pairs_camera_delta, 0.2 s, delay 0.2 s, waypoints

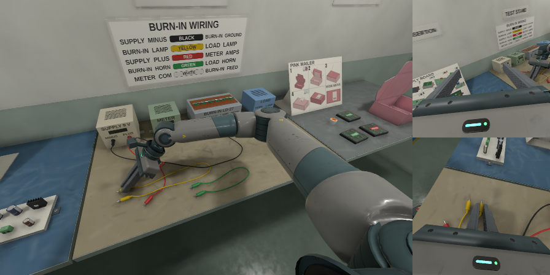R -293 180 597, -63 74 24, -43 -59 69, 12. L -626 109 201, 4 -59 81, 99 12 4, 128. Base. Head -22 40. Camera 542, 0 -76 -65

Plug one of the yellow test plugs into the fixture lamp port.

R: position x=+1 y=-24 z=-17 rotation rx=+0.1 ry=-0.1 rz=-0.6 grip=-12 | L: position x=+0 y=+0 z=+0 rotation rx=+0.0 ry=-0.1 rz=+0.1 | base forward=+0 left=+0 turn_left=+0.0
